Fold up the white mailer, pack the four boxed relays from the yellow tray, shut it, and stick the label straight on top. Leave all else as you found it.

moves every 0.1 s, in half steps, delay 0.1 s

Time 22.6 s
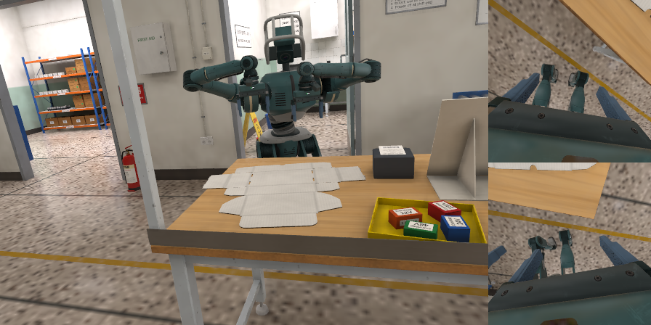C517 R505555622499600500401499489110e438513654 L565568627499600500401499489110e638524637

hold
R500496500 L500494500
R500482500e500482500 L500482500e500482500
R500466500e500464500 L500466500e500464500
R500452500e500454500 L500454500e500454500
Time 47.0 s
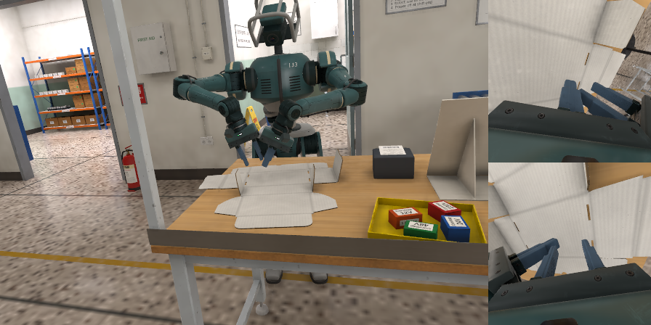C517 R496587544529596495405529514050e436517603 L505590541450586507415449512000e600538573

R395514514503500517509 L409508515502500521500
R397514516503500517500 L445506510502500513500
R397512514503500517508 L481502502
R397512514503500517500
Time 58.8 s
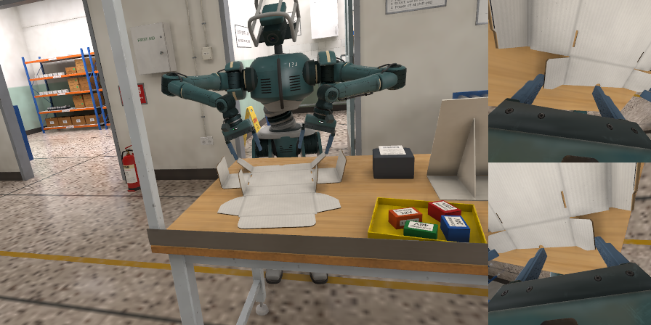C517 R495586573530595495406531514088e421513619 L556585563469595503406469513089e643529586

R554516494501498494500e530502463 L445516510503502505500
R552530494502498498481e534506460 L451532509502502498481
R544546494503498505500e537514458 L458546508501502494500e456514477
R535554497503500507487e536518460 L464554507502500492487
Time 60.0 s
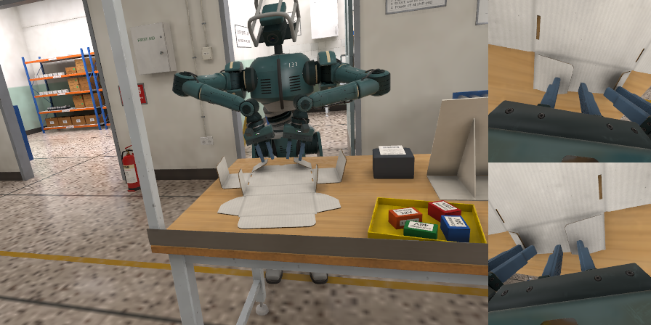C517 R512592571521598497403521514029e437512603 L538591566479598503403479514036e623530576

R453454501511548508500e479464524 L494460448502500502500
R458476504512558502511e477482524 L497476442503500507500
R469492502513562498500 L499490461501500506500
R477498502511562498510
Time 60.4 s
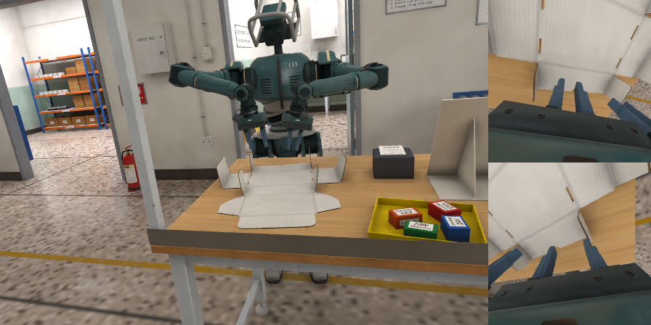C517 R504580571514599498412514546056e433504607 L536581556478597503404477514020e621526575

R481498502511564498500
R483498503511564498511 L494502499500500502493
R485500501511562498500 L463512489500500508500
R485502501511562498511e492492511 L431524478504500513494
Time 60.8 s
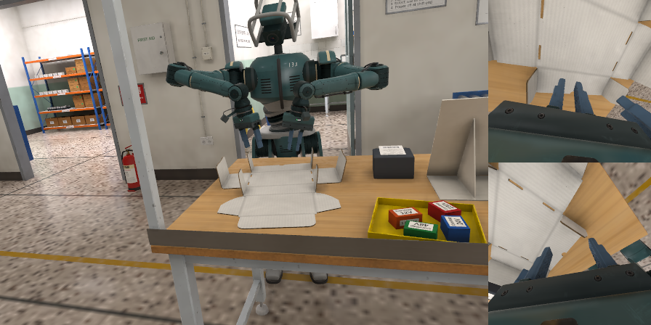C517 R500580572515599498438511578070e430504611 L536581554476597503404476514019e621526575

R483502503511562498500e491490513 L413530475503500517500
R485500503509562498511e491492513 L411530474502500519494
R487500504509562498500e489498512 L413528475500500518500
R487500502509560496500e489500512 L419526476501500516500
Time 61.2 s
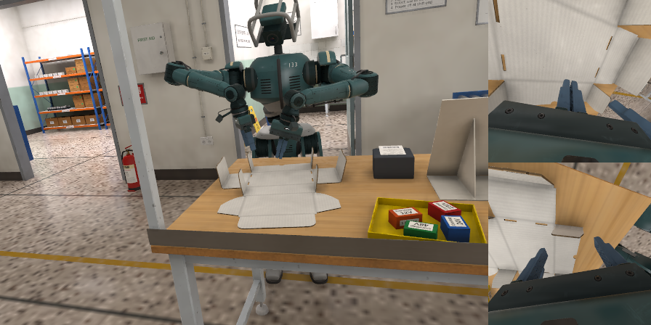C517 R497580572516599498480505598090e428503613 L522586550467594505407467513003e609532573

R490502500507538497500e495498507 L448518484
L481506492
L498500498
hold
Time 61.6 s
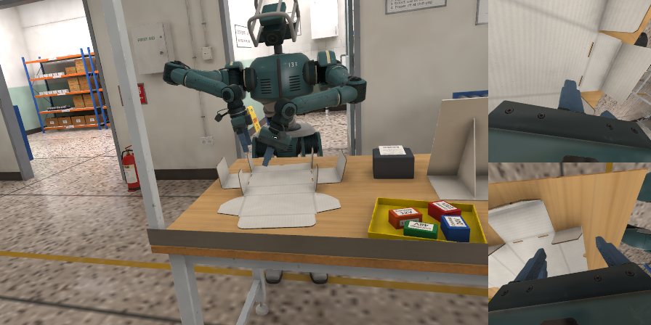C517 R494580573517598498514500599096e427502615 L509590546459591506410459513000e600536573

R500506500 L496506501
R500536498 L475536501
R501566496 L456566504
R500574492 L462570505
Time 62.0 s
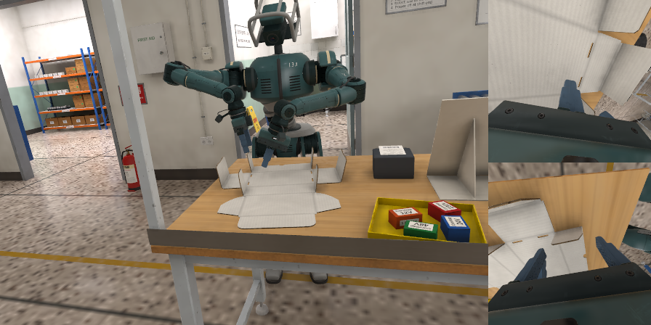C517 R495581573517598497514500599096e427503614 L508591546459591506410458513000e597537573

R498560487 L481554502500498502500
R498532481 L496534501
R497510475
R495492475
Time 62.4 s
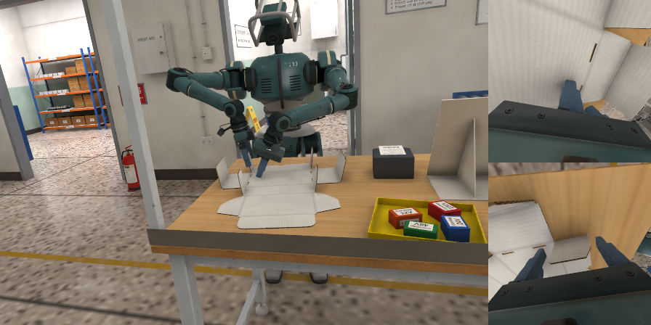C517 R495595570517599497513500599096e429510610 L502601546457590505411457513000e592542575

R496480479
R496472477
R494470470
R493470462
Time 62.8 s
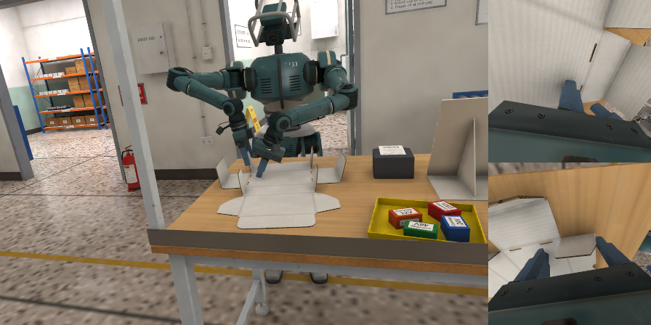C517 R494592567517599498513500599097e430509610 L502601546457590505411457512000e592542575

R493470454498500500494e512484492
R492476447
R489486443496502501491
R489496441
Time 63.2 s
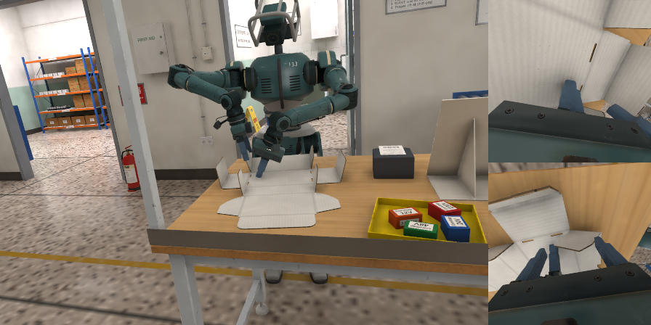C517 R493584560517598499513498599092e432506608 L502601546457590505411457512000e592542575

R487508440496500501496
R489520443
R489522451498500502500
R492496468
